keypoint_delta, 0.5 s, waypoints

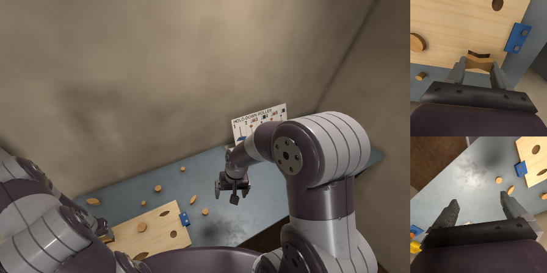R 100 608 311, 0 100 0, -100 0 -5, 94. L -429 790 206, 0 100 1, -90 0 -43, 55. Base. Camera 856, 0 69 72, 100 0 0

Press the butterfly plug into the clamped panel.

R500500500500500500500500500 L501512501510500504492500495 B500500500
